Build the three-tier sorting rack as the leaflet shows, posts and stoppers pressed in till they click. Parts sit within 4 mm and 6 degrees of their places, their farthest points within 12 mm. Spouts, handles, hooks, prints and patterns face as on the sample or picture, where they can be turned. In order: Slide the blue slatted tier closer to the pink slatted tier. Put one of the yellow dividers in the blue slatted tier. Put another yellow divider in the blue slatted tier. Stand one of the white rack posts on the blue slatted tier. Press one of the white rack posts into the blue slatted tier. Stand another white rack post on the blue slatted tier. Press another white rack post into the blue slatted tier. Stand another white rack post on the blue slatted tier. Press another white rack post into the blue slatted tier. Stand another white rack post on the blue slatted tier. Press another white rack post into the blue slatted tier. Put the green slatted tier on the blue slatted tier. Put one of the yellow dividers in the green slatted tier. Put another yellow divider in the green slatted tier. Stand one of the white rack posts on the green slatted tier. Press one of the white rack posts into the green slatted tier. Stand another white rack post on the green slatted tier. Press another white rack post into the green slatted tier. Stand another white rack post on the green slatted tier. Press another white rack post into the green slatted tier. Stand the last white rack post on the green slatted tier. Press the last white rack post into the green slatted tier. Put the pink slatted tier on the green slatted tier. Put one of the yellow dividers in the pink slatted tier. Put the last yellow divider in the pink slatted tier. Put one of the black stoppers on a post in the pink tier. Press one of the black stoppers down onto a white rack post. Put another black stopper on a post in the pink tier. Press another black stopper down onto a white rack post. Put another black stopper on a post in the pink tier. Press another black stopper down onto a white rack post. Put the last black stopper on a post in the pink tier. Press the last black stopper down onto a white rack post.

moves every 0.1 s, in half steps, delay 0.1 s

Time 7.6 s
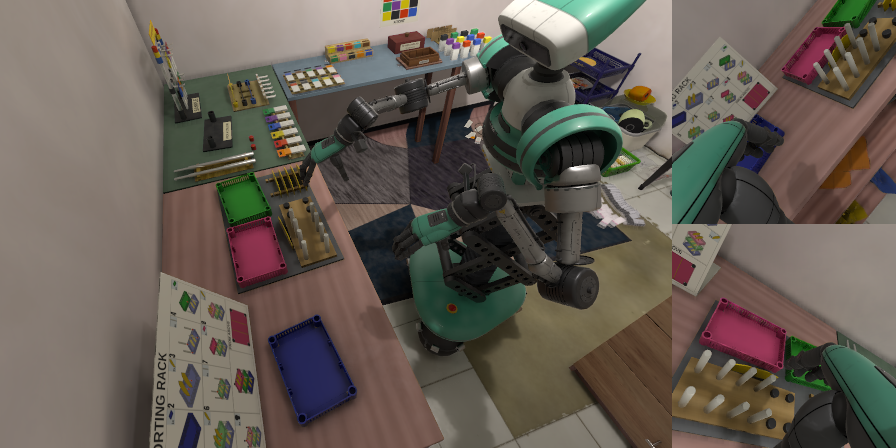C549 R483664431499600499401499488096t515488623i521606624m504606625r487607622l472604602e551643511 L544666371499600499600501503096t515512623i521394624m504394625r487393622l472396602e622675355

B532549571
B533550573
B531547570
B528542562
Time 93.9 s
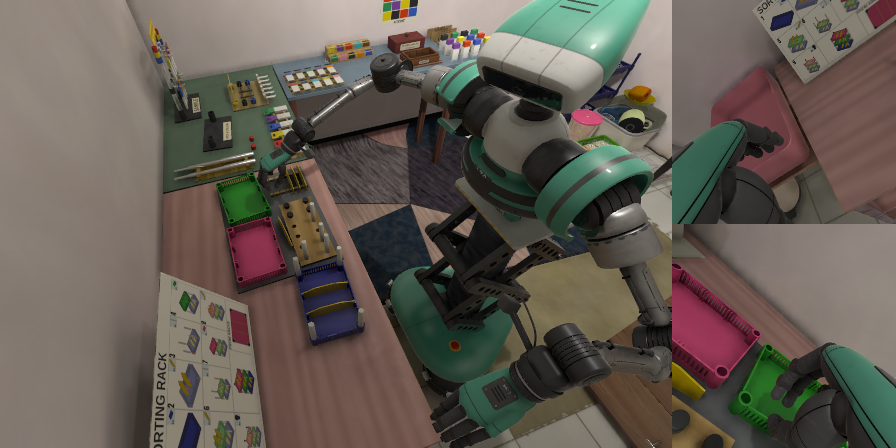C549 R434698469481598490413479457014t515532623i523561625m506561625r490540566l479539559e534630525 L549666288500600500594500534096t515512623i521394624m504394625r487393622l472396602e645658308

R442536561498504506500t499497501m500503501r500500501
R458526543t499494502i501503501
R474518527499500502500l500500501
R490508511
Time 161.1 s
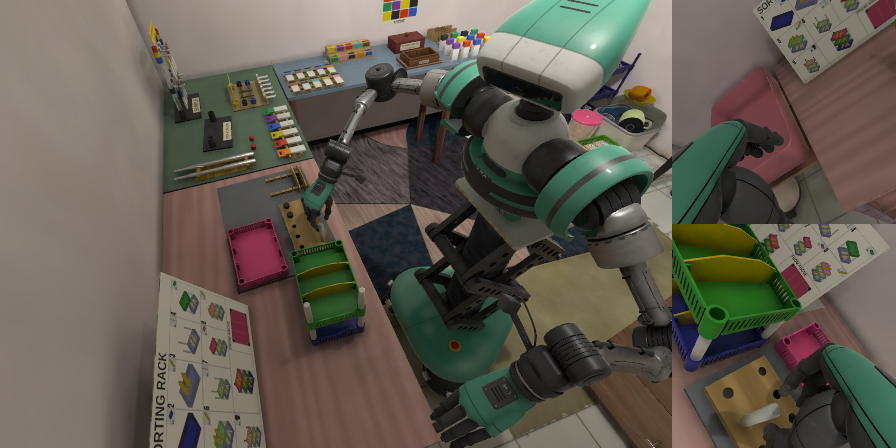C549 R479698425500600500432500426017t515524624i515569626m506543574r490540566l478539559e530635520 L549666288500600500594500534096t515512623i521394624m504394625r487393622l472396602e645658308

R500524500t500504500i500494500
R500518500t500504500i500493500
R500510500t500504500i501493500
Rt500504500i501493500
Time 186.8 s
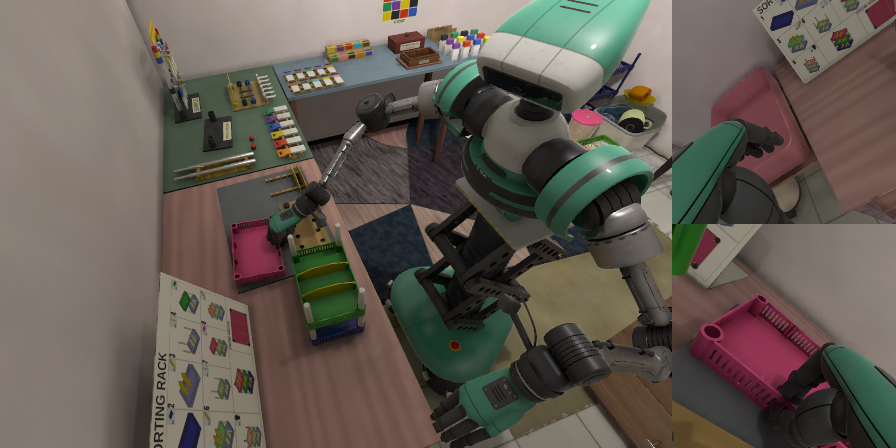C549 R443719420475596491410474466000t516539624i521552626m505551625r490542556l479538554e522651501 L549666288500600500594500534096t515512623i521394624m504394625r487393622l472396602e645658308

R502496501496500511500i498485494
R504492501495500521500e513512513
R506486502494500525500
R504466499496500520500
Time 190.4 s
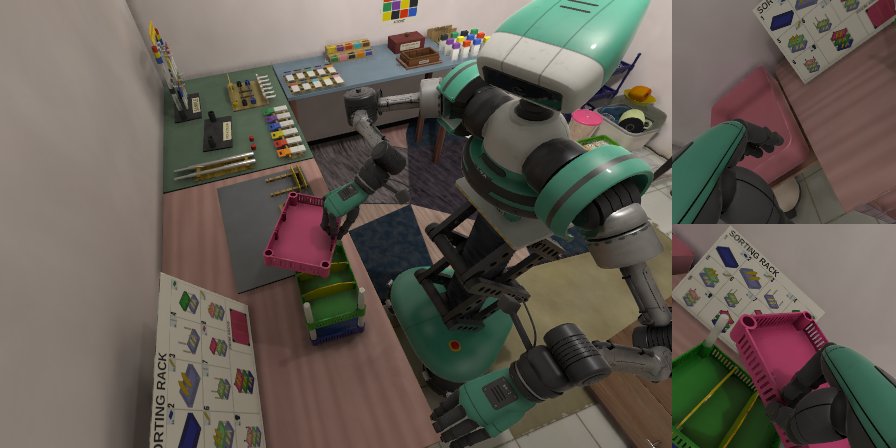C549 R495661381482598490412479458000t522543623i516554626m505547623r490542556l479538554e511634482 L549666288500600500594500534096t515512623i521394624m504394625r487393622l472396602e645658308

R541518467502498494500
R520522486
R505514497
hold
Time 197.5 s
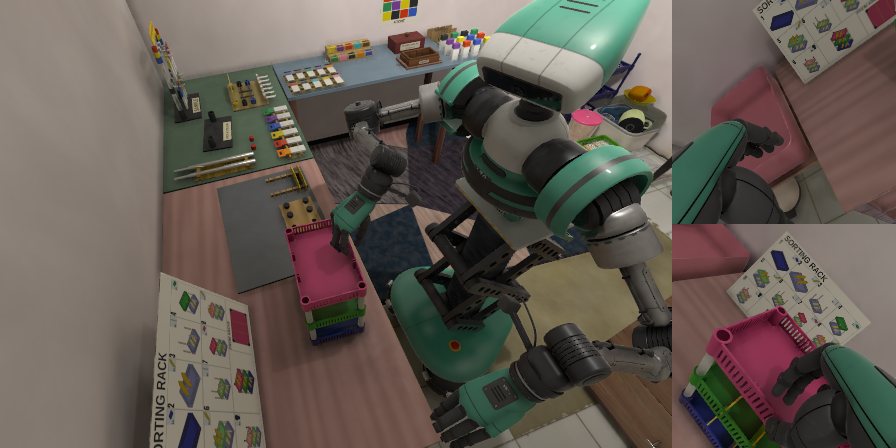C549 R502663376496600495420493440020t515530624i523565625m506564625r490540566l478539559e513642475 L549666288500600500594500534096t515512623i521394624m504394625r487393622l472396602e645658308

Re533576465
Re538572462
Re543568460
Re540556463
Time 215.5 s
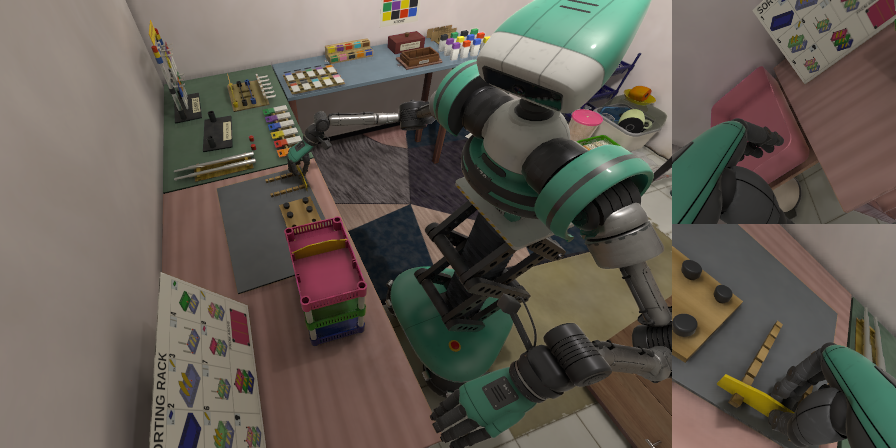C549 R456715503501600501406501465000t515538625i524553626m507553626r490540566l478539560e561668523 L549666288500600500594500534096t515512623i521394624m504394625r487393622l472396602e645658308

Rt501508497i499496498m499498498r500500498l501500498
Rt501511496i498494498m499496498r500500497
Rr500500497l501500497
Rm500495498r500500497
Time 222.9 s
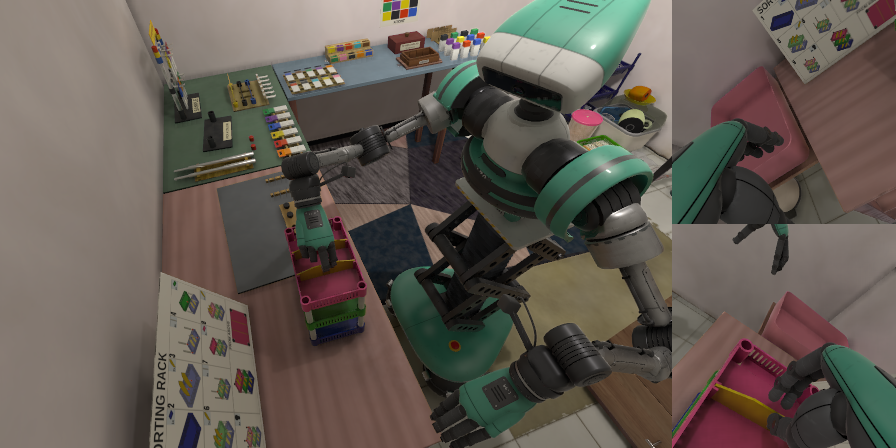C549 R487659363504599489525488404013t515532624i525560625m507561625r490542558l478541552e517649455 L549666288500600500594500534096t515512623i521394624m504394625r487393622l472396602e645658308

Rl500500504
Rr500500504l500500502
R500500500m499500500r500500502l500500502
Ri500501500r500500502
Rt500496501i500507502m499497498
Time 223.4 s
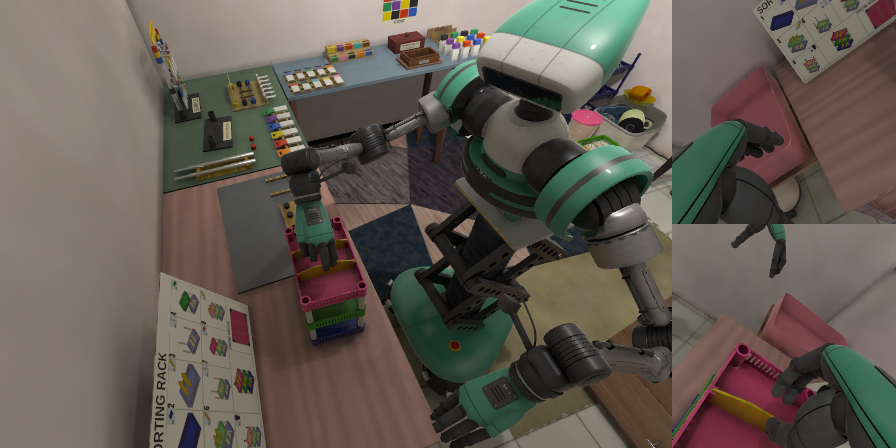C549 R487657363504599489525488404020t515529624i524564625m507564625r490541564l478540557e516647454 L549666288500600500594500534096t515512623i521394624m504394625r487393622l472396602e645658308

Rt500483503i498520503m499485486l501500501
Rt500469501i497531501m499479468
Rt500466498i494531497m500487460r500500501
Rt500475496i494521495m501497469l500499501
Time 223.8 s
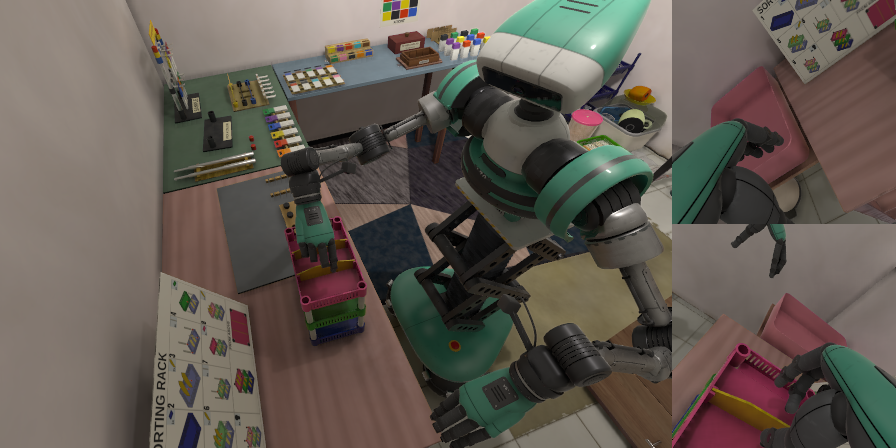C549 R487657363504599489525488404039t515513627i523585628m505548608r490540565l479540559e516647454 L549666288500600500594500534096t515512623i521394624m504394625r487393622l472396602e645658308

Ri494510497m501500483
Rm501499492
hold
hold
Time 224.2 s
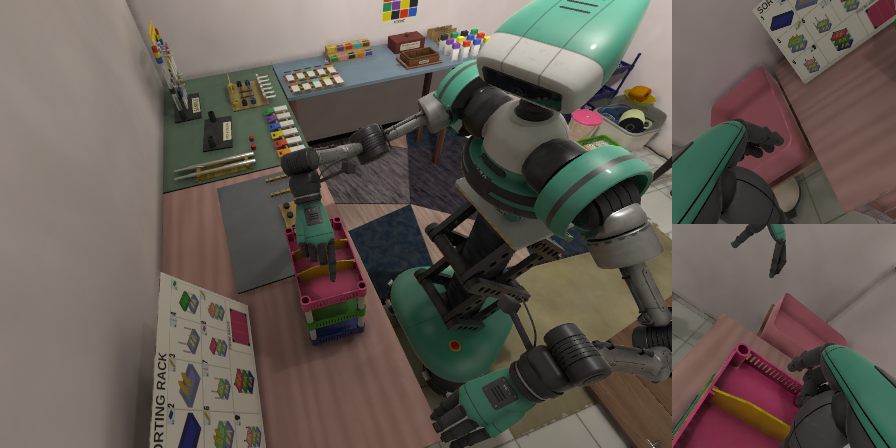C549 R487657363504599489525488404072t515488623i515606624m506544575r490540566l478539559e516647454 L549666288500600500594500534096t515512623i521394624m504394625r487393622l472396602e645658308

hold
R499486502t500508502i500497501
R497474508501504498500t500514502i500492502
R487474532500514500500t500516501i500488501
R475484561502526501500t500511500i500486501
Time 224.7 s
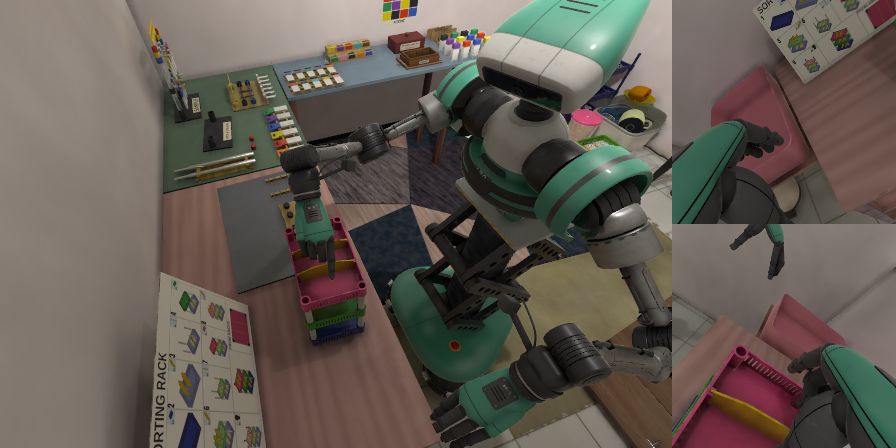C549 R487654363504599489524488404063t515495625i515602625m506543574r490540566l478539559e516646454 L549666288500600500594500534096t515512623i521394624m504394625r487393622l472396602e645658308

R468494584502534501500t500509500i500489500
R465500592504538499500t500511500i500488500
R463504591504538499500t500506500i500489500
R464504589504538499500t500503500i500496500
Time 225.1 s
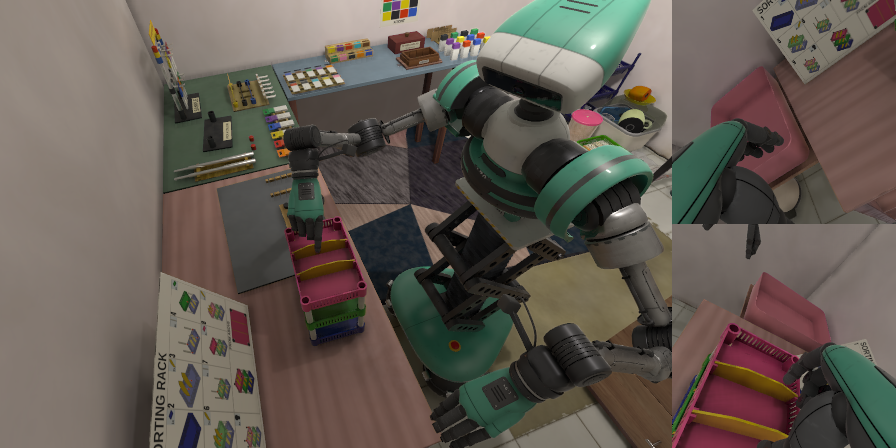C549 R481653378501599490502490401039t515510625i515585626m506543574r490540566l478539559e515650467 L549666288500600500594500534096t515512623i521394624m504394625r487393622l472396602e645658308

R464506589504538499500t500502500i500496500
R463508591504538499500
R463520591504538499500t500503500
R464534589504538499500i500497500e524510573
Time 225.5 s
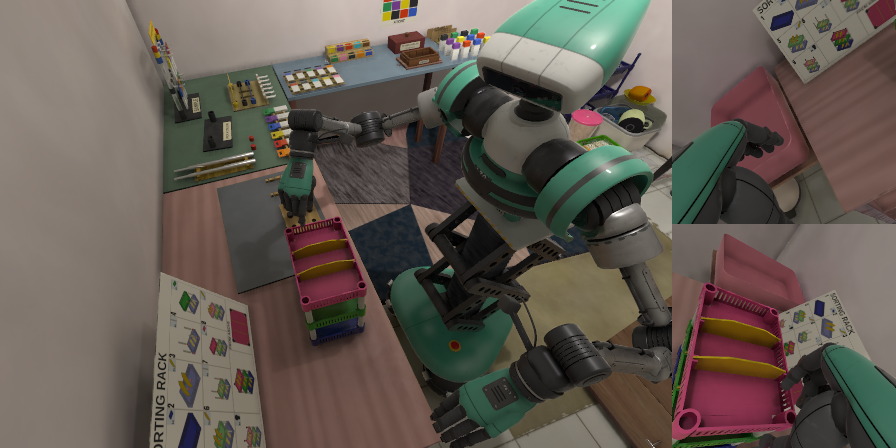C549 R473654397499600492475492403032t515514625i515578626m506543574r490540566l478539559e517653482 L549666288500600500594500534096t515512623i521394624m504394625r487393622l472396602e645658308

R466554583503536499500t501507499i501492499m500500498r500500498l501501498
R469570580503534499500t500501500i500501500m499500500r500499500l501500500
R470582576504532499500i500503500m500500501r500500501
R471582575504532499500r500500501l500500501
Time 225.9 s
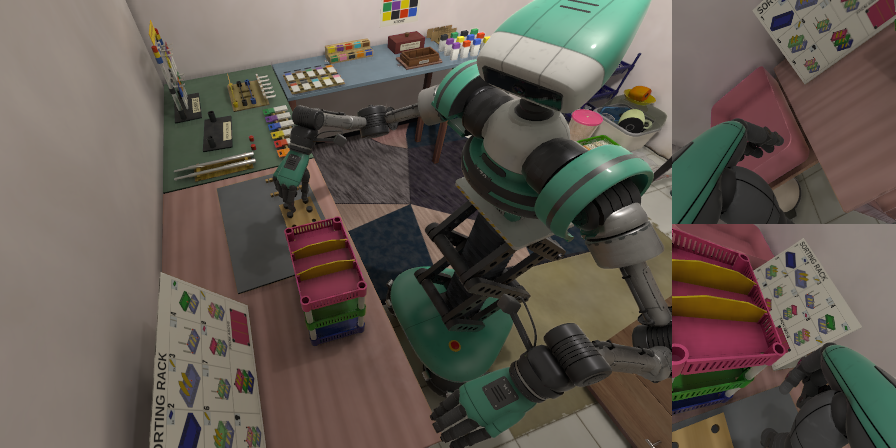C549 R466664415498600495451494413024t515519624i516573625m506543573r490540565l479539558e524656497 L549666288500600500594500534096t515512623i521394624m504394625r487393622l472396602e645658308

R469582572503530499500t500499500
R469584572503530499500
R471584575503532499500
R471584575503532499500
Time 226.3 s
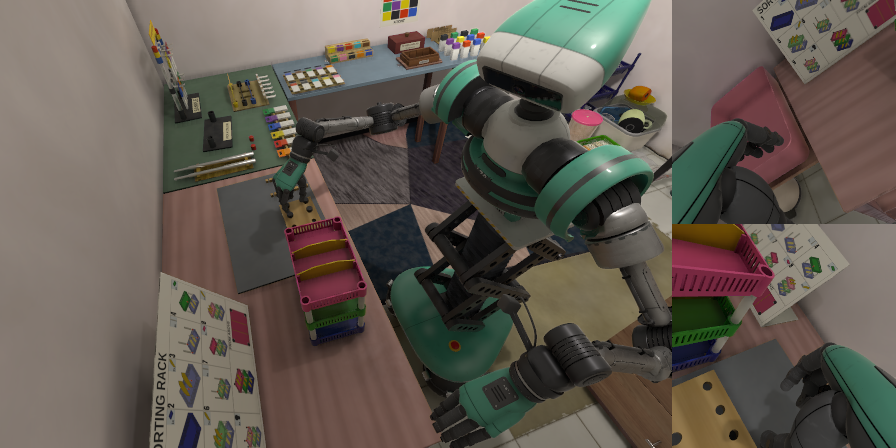C549 R459682430498600497433497426029t515517625i515577625m506543574r490540566l479539559e532660507 L549666288500600500594500534096t515512623i521394624m504394625r487393622l472396602e645658308

R469584574503532499500
R469582572503530499500
R473578567503528499500
R479572556503524499500
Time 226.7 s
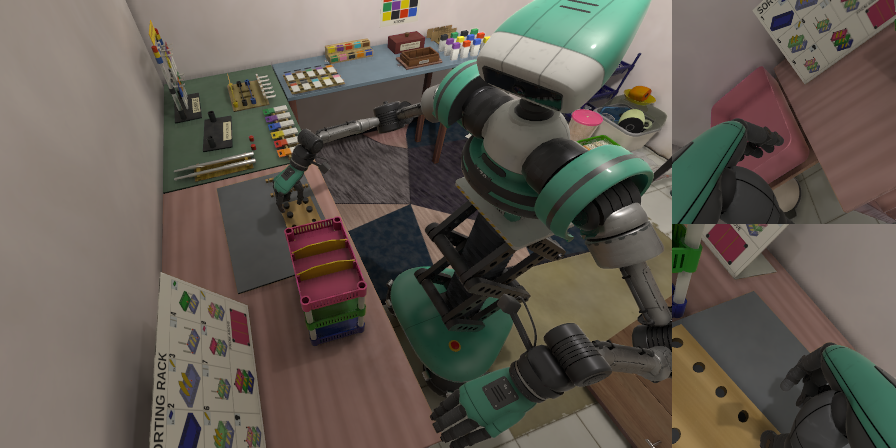C549 R453699445499600499418499443029t515516625i515577625m506543574r490540566l479539559e538662512 L549666288500600500594500534096t515512623i521394624m504394625r487393622l472396602e645658308

R486556535502516501500
R493538515
R499518504500502500500
hold
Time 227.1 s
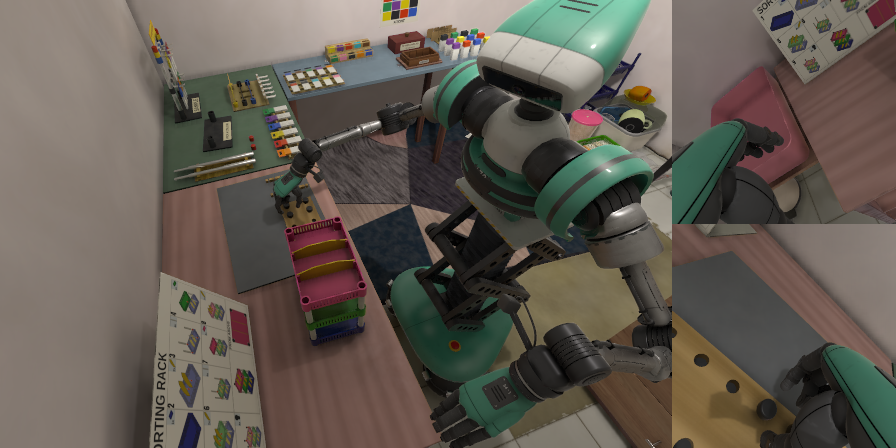C549 R450711453500600500412500453029t515516625i515577625m506543574r490540566l479539559e541665513 L549666288500600500594500534096t515512623i521394624m504394625r487393622l472396602e645658308

hold
R500500500
Rt500503500i500497500
R499506496t500506500i500495500
R500510494502500501500i500495500
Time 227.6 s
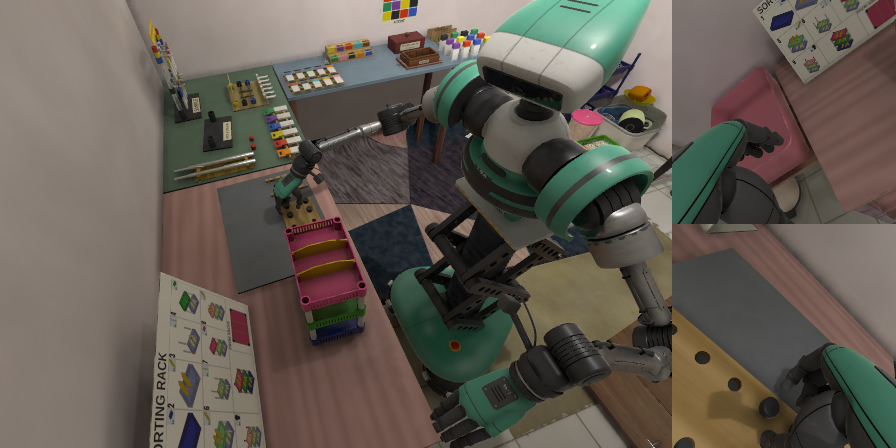C549 R450712453500600500411500454027t515518625i515576625m506543574r490540566l479539559e541665513 L549666288500600500594500534096t515512623i521394624m504394625r487393622l472396602e645658308

R500516494t500505500i500495500
R499518496t500505500i500495500
R499518497t500505500i500495500
R501512498t500505500i500495500
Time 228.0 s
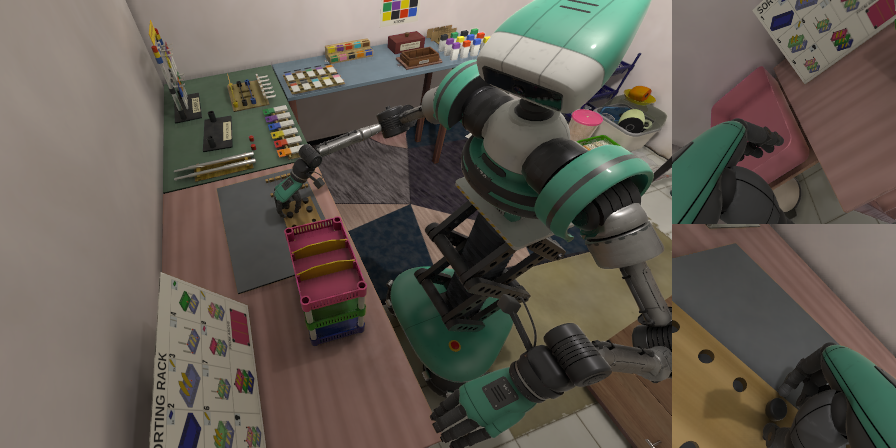C549 R450715452500600501411500454017t515525625i515569625m507543574r490540566l479539559e541666511 L549666288500600500594500534096t515512623i521394624m504394625r487393622l472396602e645658308

R500506500t500505500i500495500
R500502500t500505500i500495500
R500502500t500505500i500495500
Rt500502499i500498499
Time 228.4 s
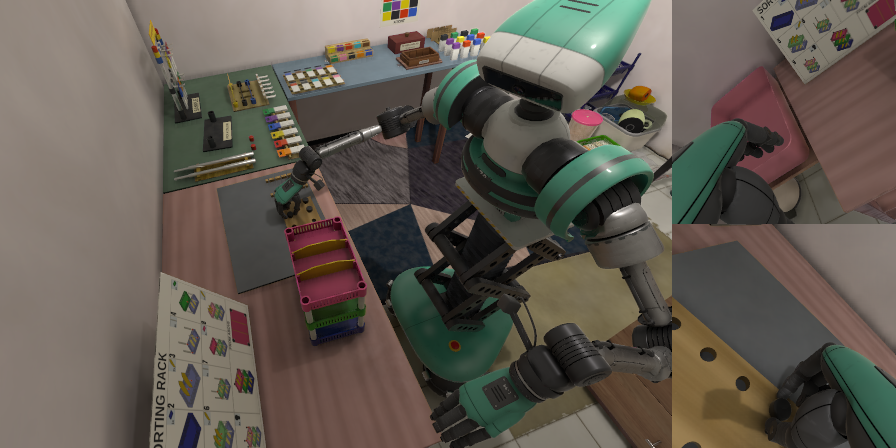C549 R450717452500600500411500454009t515529625i515564626m507543574r490540566l479539559e541667511 L549666288500600500594500534096t515512623i521394624m504394625r487393622l472396602e645658308

Rt501506498i501494498m500500499r500500499l500500499
Rt501510497i502490497m500500497r500500497l501500497
Ri501490497
Rt501510497m500500497r500500497l501501497
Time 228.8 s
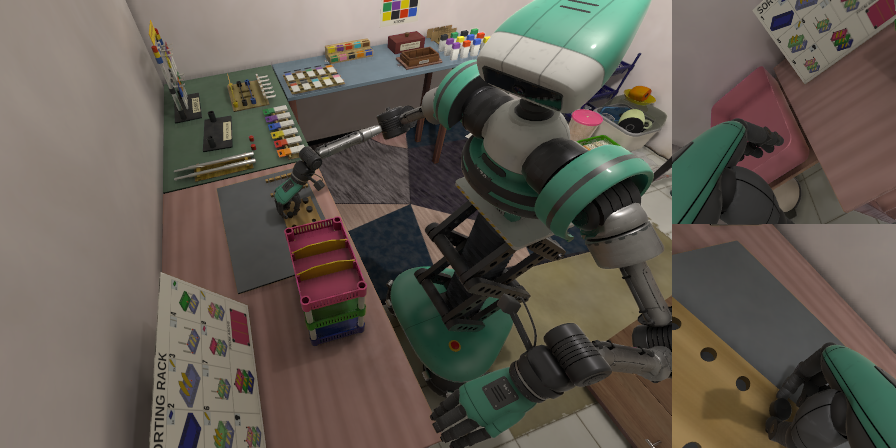C549 R450717452500600500411500454008t515530624i516563625m507544572r490540564l479539558e541667511 L549666288500600500594500534096t515512623i521394624m504394625r487393622l472396602e645658308

Rm500500497r500500497
Rm500500497r500500497l500500498
R499498502m500500497r500500497l500500498
R500488500
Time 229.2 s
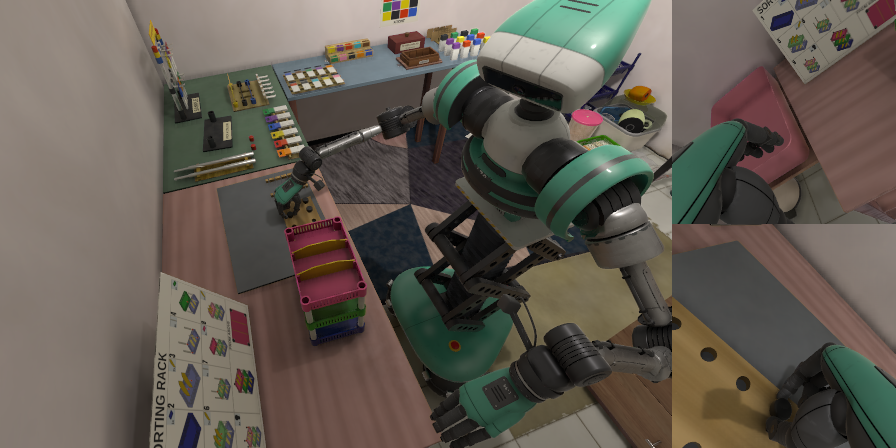C549 R450717452500600500411500454008t515531624i515563625m507544568r490540560l479540554e541667511 L549666288500600500594500534096t515512623i521394624m504394625r487393622l472396602e645658308

R501474498m500500497r500501497l500501498
R505450485
R508430469500498500500t500508498i501492498m500500497r500501498l500501498
R510418451t500505499i501495499m500501498r500501499
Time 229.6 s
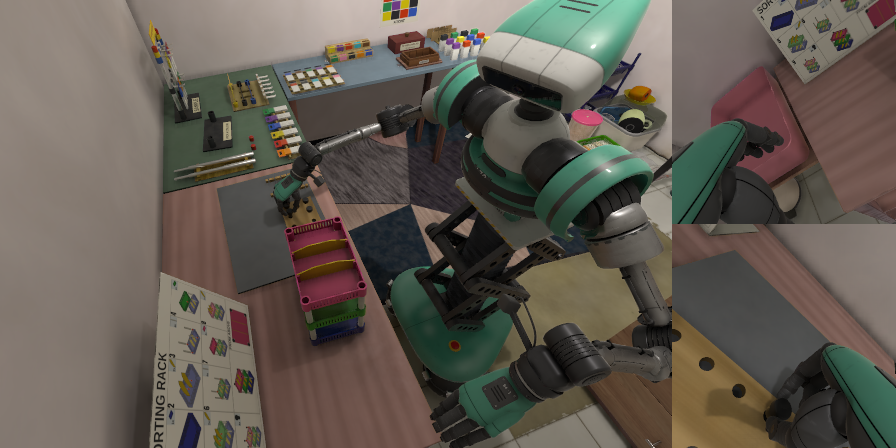C549 R450710450500600500411500454008t515531624i515563625m507544566r490541558l478541552e540666511 L549666288500600500594500534096t515512623i521394624m504394625r487393622l472396602e645658308

R513414437t500504499i501496499m500501500r500501500l500500501
R515414431m500500502r500501502
R517412432t501505499i501494499
R517414430t501506499
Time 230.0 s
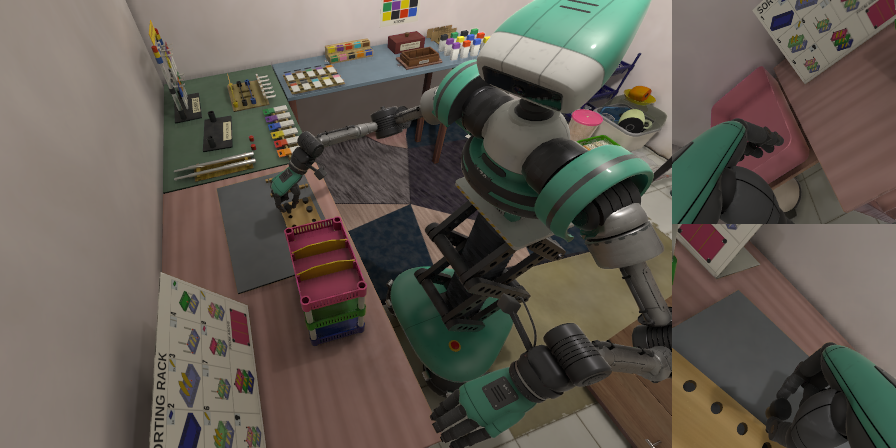C549 R453693438500600501412500453009t515530624i516564625m507544566r490542558l478541553e535664507 L549666288500600500594500534096t515512623i521394624m504394625r487393622l472396602e645658308

R517414430i501493498r499500500
R517414432500498500500t500504499i500495499
R517414432i500496499l501500501
R515412431m500500501r500500501
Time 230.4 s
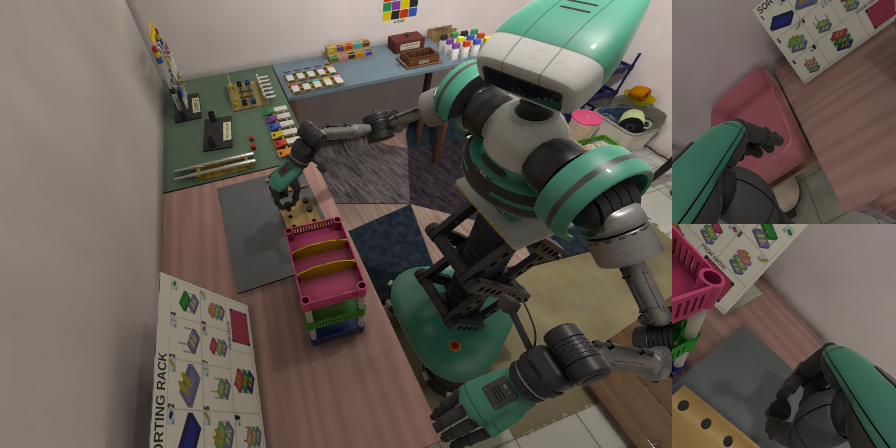C549 R457673422499600501412500452009t515530624i515563626m507544566r490542559l478541553e525660494 L549666288500600500594500534096t515512623i521394624m504394625r487393622l472396602e645658308

R515414429499498497500
R516418427e460460436
R520426422
R521444412
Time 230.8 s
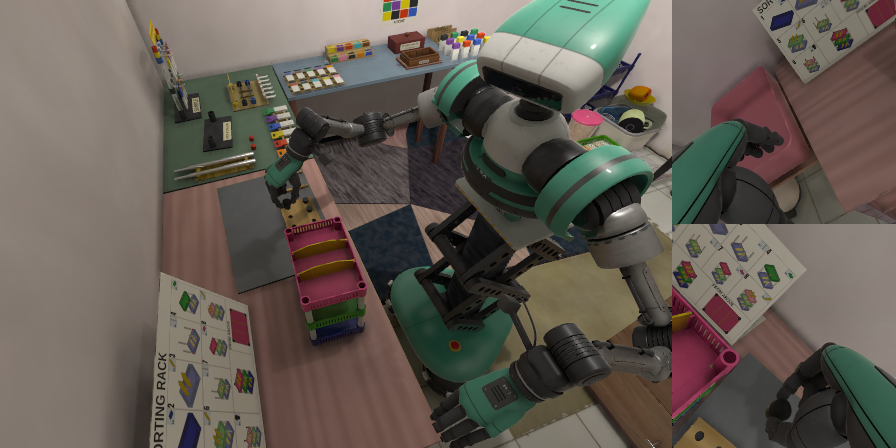C549 R460658409500600501413501451009t515530624i515563626m507544567r490542560l479541554e519655484 L549667288500600500594500534096t515512623i521394624m504394625r487393622l472396602e645658308

R523464400499498502500
R525484394
R526496393t501505499i501495499
R526500393500498500500t501506499i501494498
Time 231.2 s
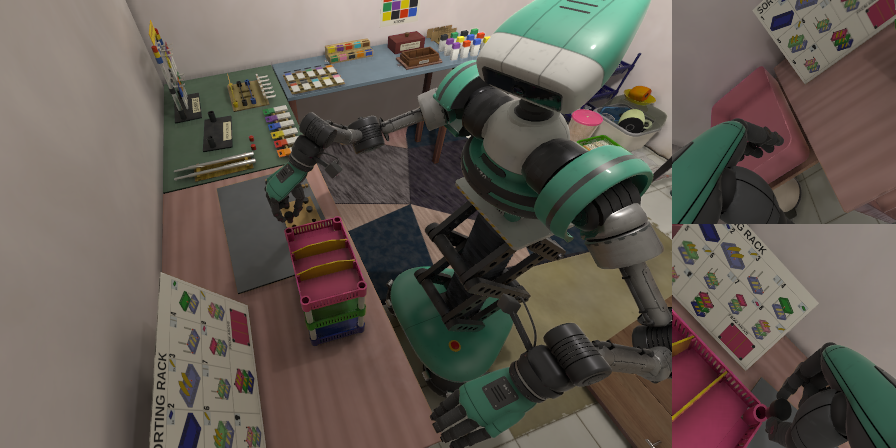C549 R465651385500600501413500451009t515530624i515563626m507544567r490542560l479541554e515648464 L549666288500600500594500534096t515512623i521394624m504394625r487393622l472396602e645658308

R526500393e500462430
R526500393t501507498i501493498m500500499r500500499l500500499e503456434
R526500393t501508498i501492498m500500498r500500498
R526502393497498501500t501509498i501491498m500500497r500501497l500500498
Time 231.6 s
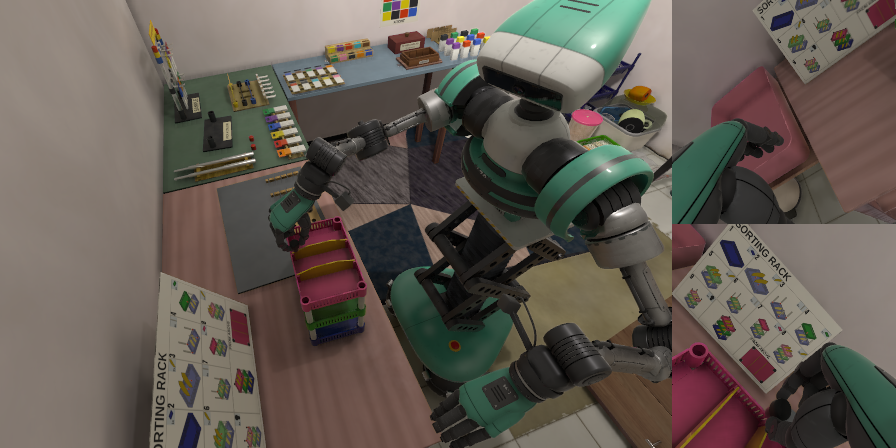C549 R470651366500600501413501450008t515530624i516563625m507544567r490542559l478541554e515642452 L549666288500600500594500534096t515512623i521394624m504394625r487393622l472396602e645658308

R526506393t501510497i501490497l500501498e524462422
R524514405m500501498r500501498e522454436
R519520420e520456448
R510524453e511476472
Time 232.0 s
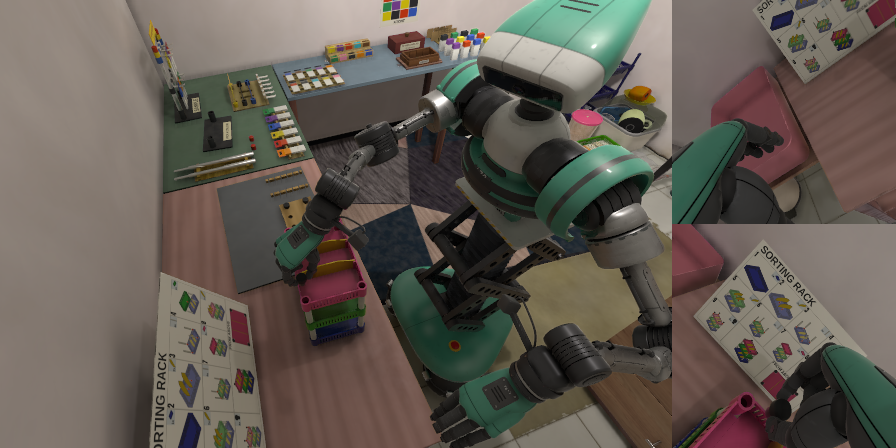C549 R475653345500600501414500449008t515530624i515562625m507545564r490543557l478542551e520633436 L549666287500600500594500534096t515512623i521394624m504394625r487393622l472396602e645658308

R502526482498498499500e503496492
R498516499e497502503
R499508502t501507498i501494498
Rt500504499i500496499m499499501r500499501l501499501
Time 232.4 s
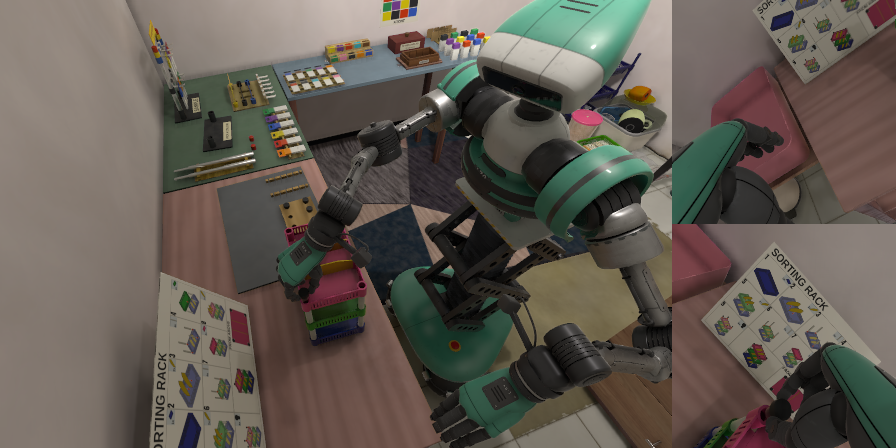C549 R475657341500600501414500449008t515530624i515563625m507545563r490543556l478542551e521630432 L549666288500600500594500534096t515512623i521394624m504394625r487393622l472396602e645658308

Rm499499503r500499502l501499502
Rr500499502
R503500499i501495499m500500503r500499502l500499502
R504502499501500503500e497494501
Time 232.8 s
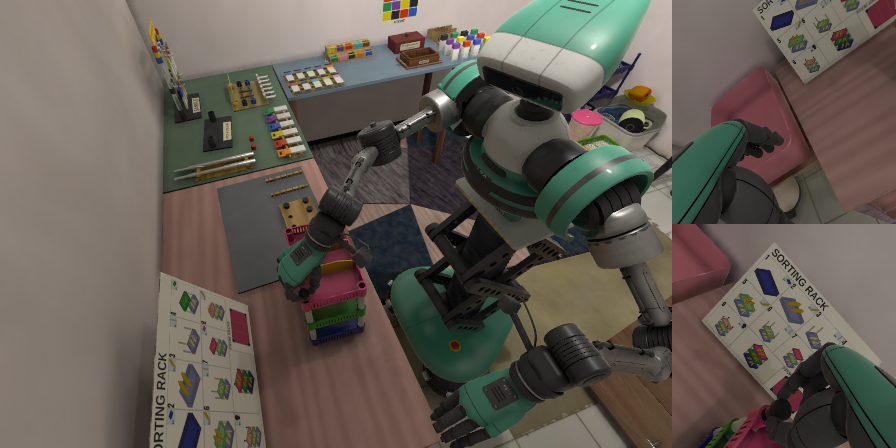C549 R476658340500600500414500449009t515530624i515563625m506544566r490542559l479541553e521631432 L549666288500600500594500534096t515512623i521394624m504394625r487393622l472396602e645658308

R504506499e497492503
R499506502e496494507
R497506501e496492505
R496506501e496492505
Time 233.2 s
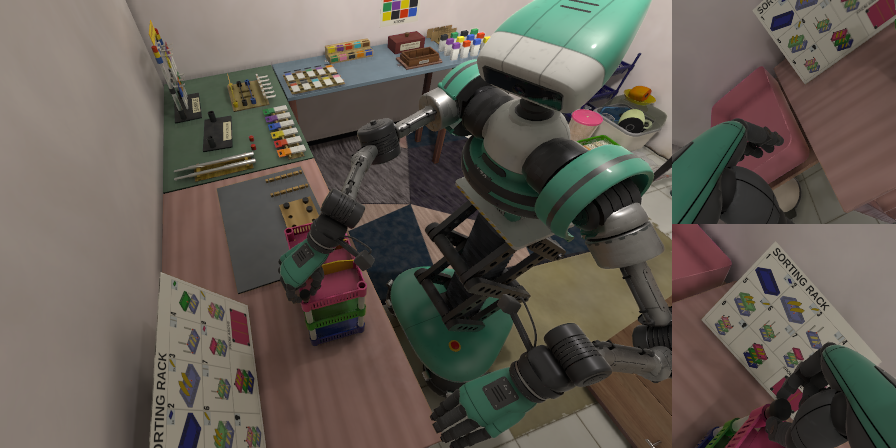C549 R476659340499600501414499449009t515530624i516563625m506544567r490541560l478540554e521630433 L549666288500600500594500534096t515512623i521394624m504394625r487393622l472396602e645658308

R496504501e497492503
R497508501e497494503
R499508502e496494505
R499512502e496498505
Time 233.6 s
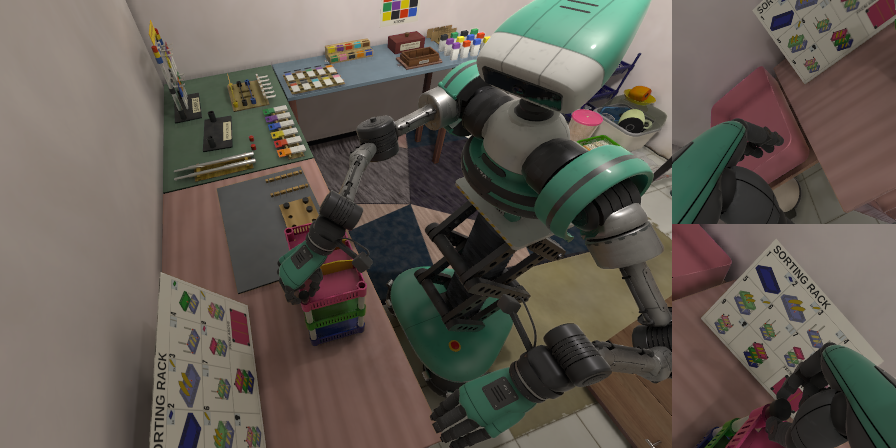C549 R475661340499600501414500449009t515530624i516563625m506544567r490541560l478540554e520628434 L549666288500600500594500534096t515512623i521394624m504394625r487393622l472396602e645658308

Re497498501
R500504500
hold
hold
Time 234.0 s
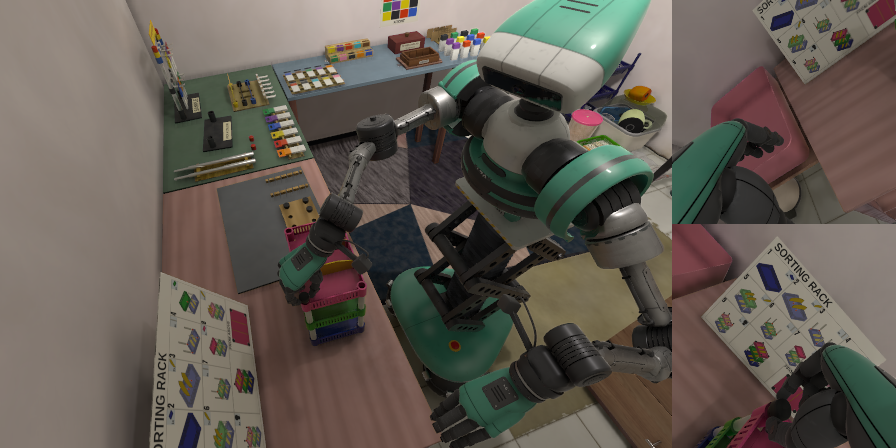C549 R475662341499600501414500449009t515530624i516563625m506544567r490541560l478540554e519628435 L549666288500600500594500534096t515512623i521394624m504394625r487393622l472396602e645658308

R500500500t500503499i500496499
R500502500t500501500i500499500e499494502
R500500500t500499500i500501500e497488503
R499494502t500499500i500501500e497484503
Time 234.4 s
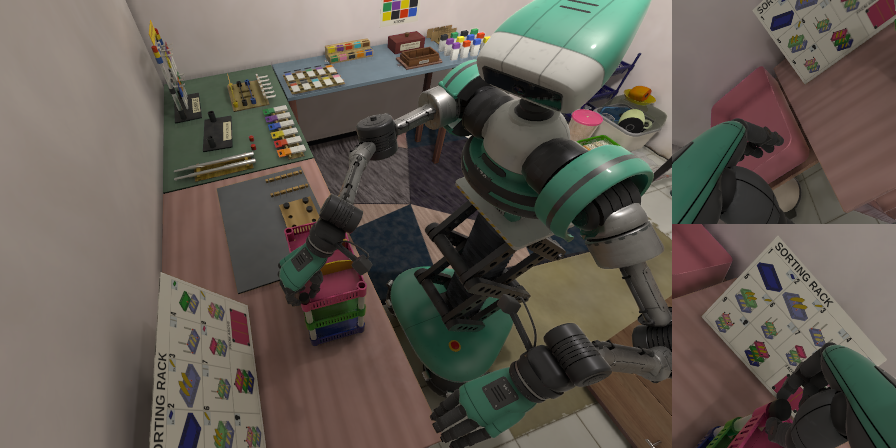C549 R475662341499600501414500449010t515529624i515564626m506544567r490541560l478540554e519626435 L549666288500600500594500534096t515512623i521394624m504394625r487393622l472396602e645658308

R500484500t500498500i500502500e499486502
R502476501498500499500t500498500i500503500e497480503
R512478508t500495500i500506500m500500501r500500501l500500501e491480514
R520482515499500497500t500495500i500506500m500499503r500499503l501499502e487484525
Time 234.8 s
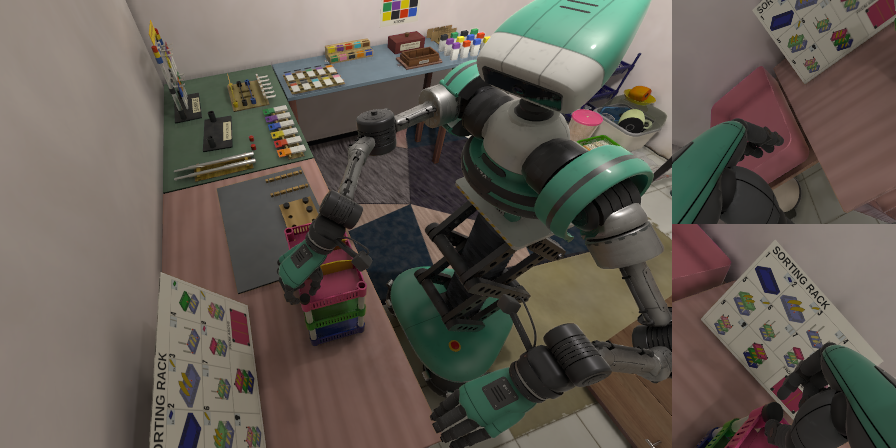C549 R475659341499600500414499449014t515527624i516567626m506544567r490541560l478540554e519624435 L549667288500600500594500534096t515512623i521394624m504394625r487393622l472396602e645658308

R527492520t500496500m500499505r500498503l501499503
R527504520m500500505r500499503
R517512512500500500500r500500502l500500502
R505516504r500500502l500500502
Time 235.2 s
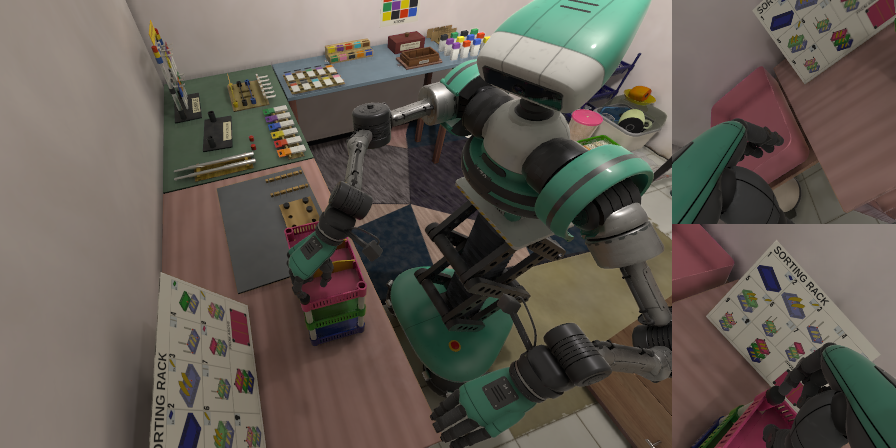C549 R481658344500600500414500449020t515522624i516572626m506543573r490540563l479539557e516623441 L549666288500600500594500534096t515512623i521394624m504394625r487393622l472396602e645658308

R502518501m500500501r500500502
R501520503i499500500l500500501
R501528503l500500501
R501534503
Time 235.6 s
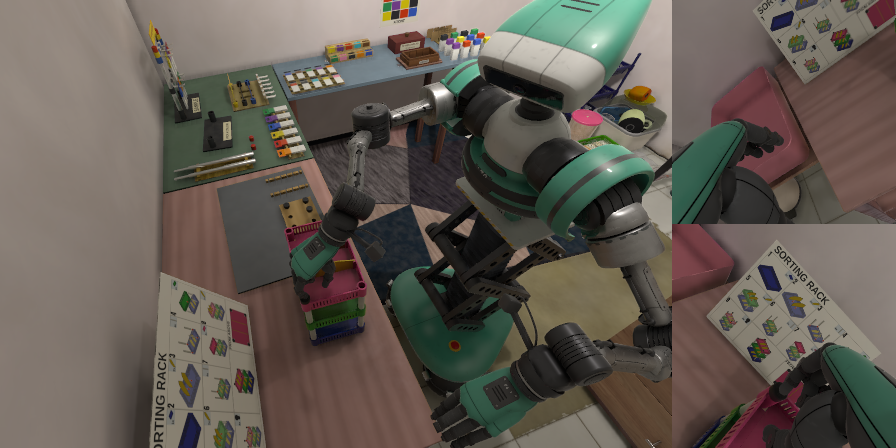C549 R481660344498600499414498449021t515522624i515572625m506543574r490540565l478539559e516624442 L550666288500600500594500534096t515512623i521394624m504394625r487393622l472396602e645658308

R501540504
R498542506
R498542506
hold
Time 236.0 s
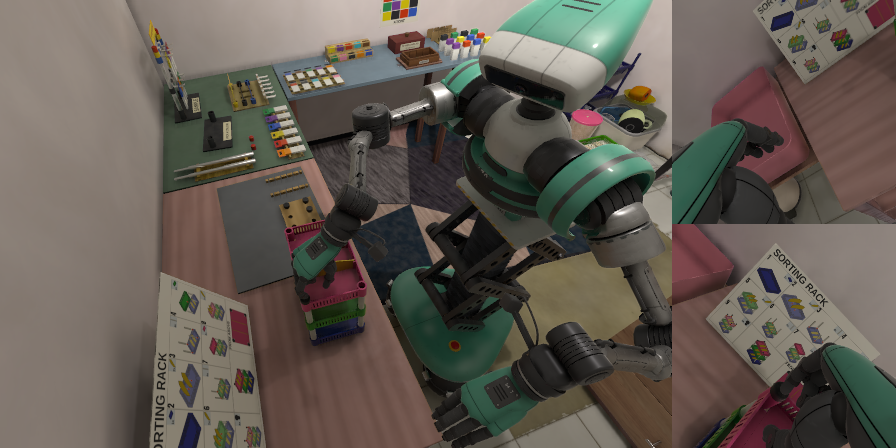C549 R481660344496600497414495448021t515522624i515573625m506544574r490540566l478539560e515625443 L550666288500600500594500534096t515512623i521394624m504394625r487393622l472396602e645658308

Ri500497501
Ri501497501
Ri501496501
hold
Rt500497500i501499501
R501534504t500494500i501502501
R504524506i500503501
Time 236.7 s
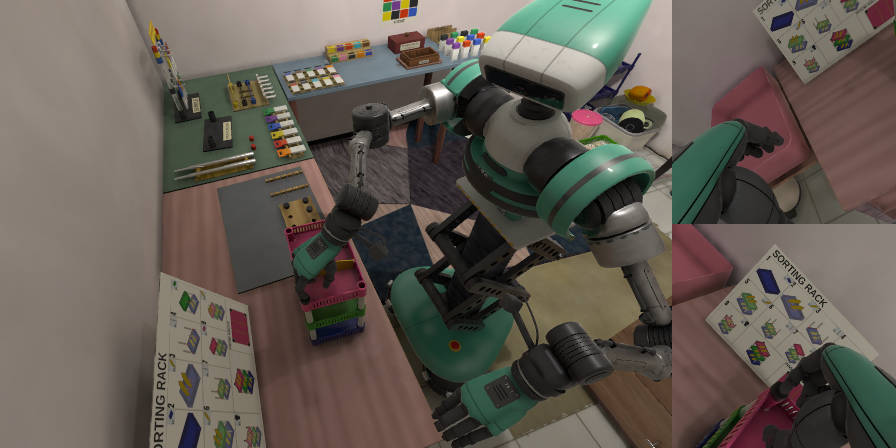C549 R482660345496600496414495449022t515522624i515573625m506544574r490540566l478539560e515625443 L550666288500600500594500534096t515512623i521394624m504394625r487393622l472396602e645658308

R503512503i500503500
R499500502
R497488501
R499476504
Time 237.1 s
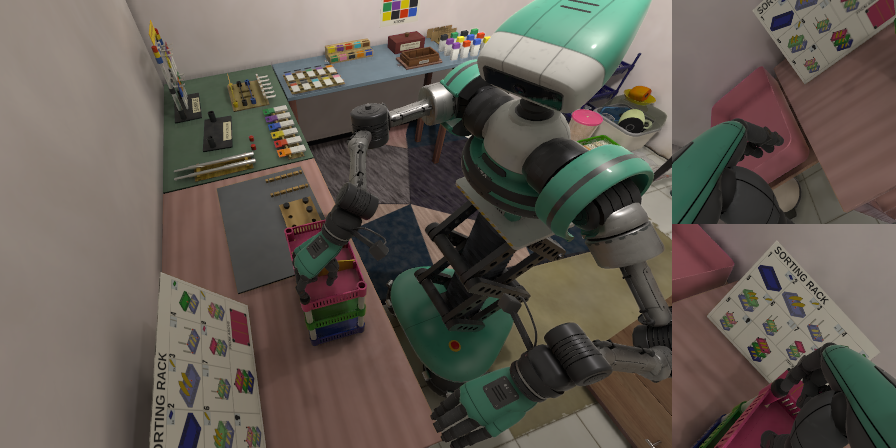C549 R482660345498600499414498449029t515516624i515578625m506544574r490540566l478539560e515625443 L549666288500600500594500534096t515512623i521394624m504394625r487393622l472396602e645658308

R497470528
R494474561501502498500e479490556
R486482590e473496586
R483492608500502500500e476504602
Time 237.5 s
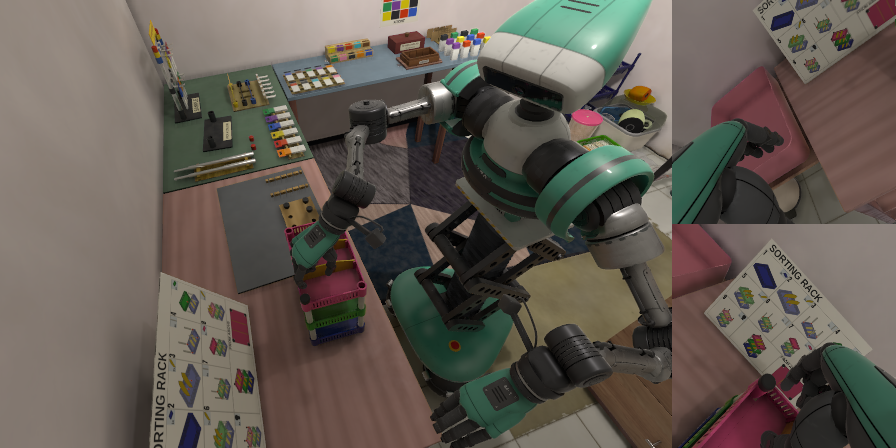C549 R481655353500600500414499449029t515516624i515577625m506544574r490540566l478539560e512623453 L549666287500600500594500534096t515512623i521394624m504394625r487393622l472396602e645658308

R483498614500502500500e483510608
R484500615e491510609
R484502615503502499500e498510605
R484500615503504499500e507506604
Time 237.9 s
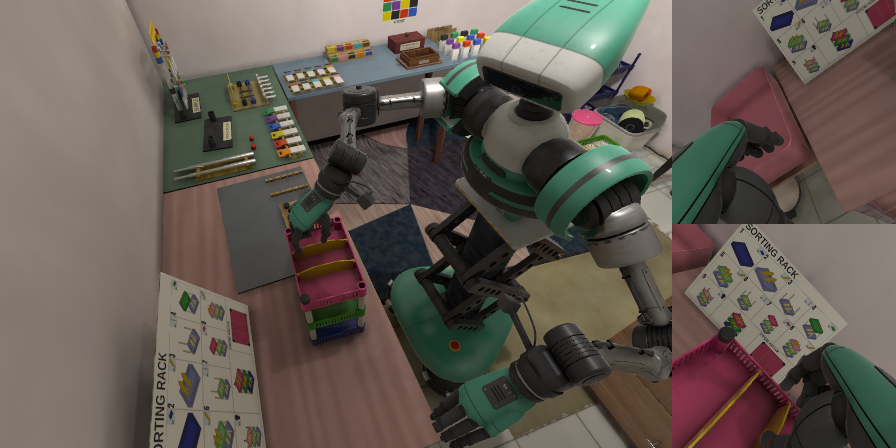C549 R478654373499600499413499450029t515516624i515577625m506544574r490540566l478539560e510624470 L549666288500600500594500534096t515512623i521394624m504394625r487393622l472396602e645658308

R484502615e516506604
R484502615501502498500
R485514613501502498500
R485530607
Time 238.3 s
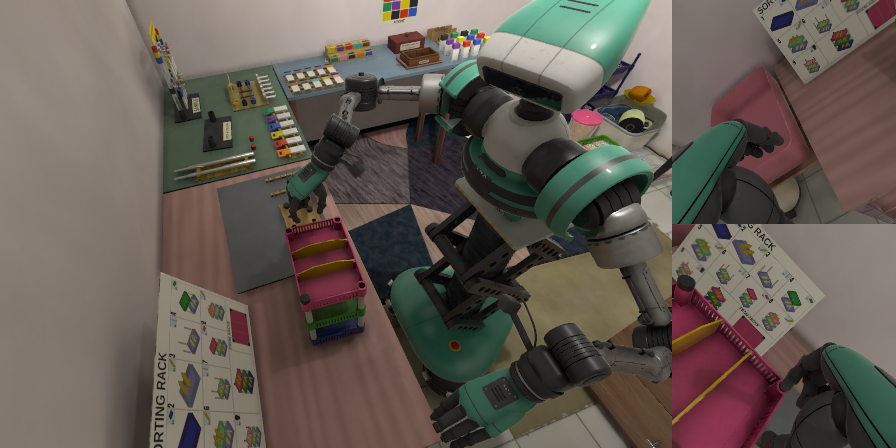C549 R475654397499600500412499452029t515516624i515577625m506544574r490540566l478539560e512626491 L549666288500600500594500534096t515512623i521394624m504394625r487393622l472396602e645658308

R486552597500502500500
R488570587
R490580581503502499500
R488582578503502499500
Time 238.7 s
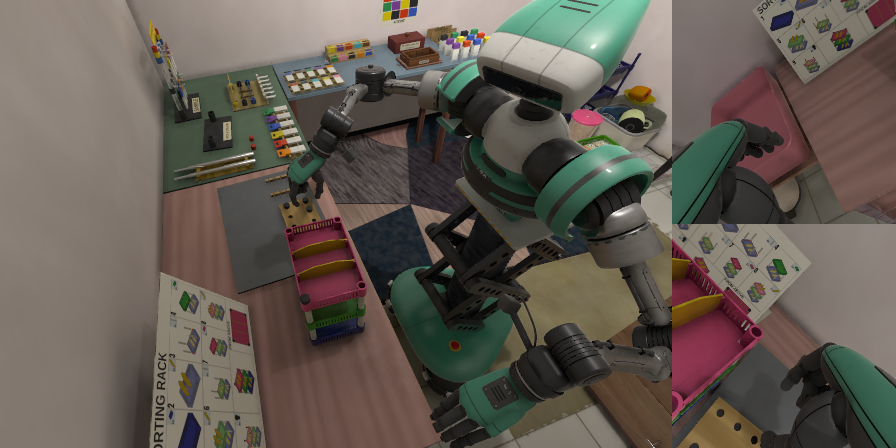C549 R472666419499600499412499453029t515516624i515577625m506544574r490540566l478539560e523630513 L549666288500600500594500534096t515512623i521394624m504394625r487393622l472396602e645658308

R488582578e546504558
R490582579500502500500e547500554
R490580581e545500547
R488582580500502500500e542500539
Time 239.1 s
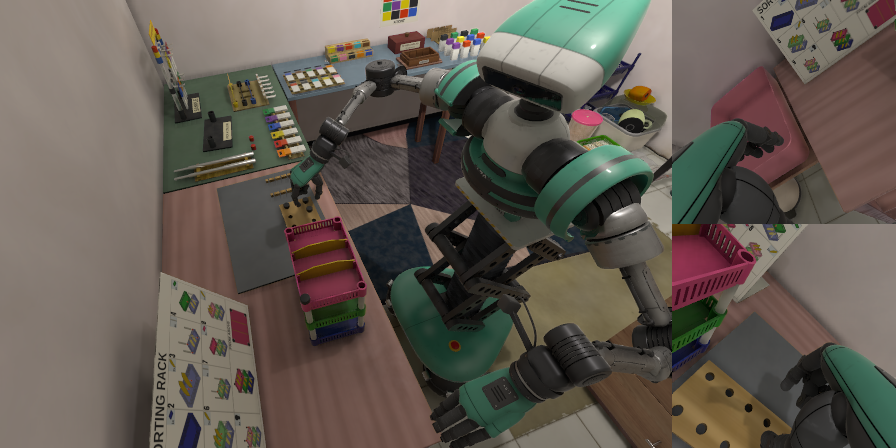C549 R470683435500600500411500454029t515516624i515577625m506544574r490540566l478539560e533631524 L549666288500600500594500534096t515512623i521394624m504394625r487393622l472396602e645658308

R488582580500502500500
R488582578
R490578573500502500500
R492572563
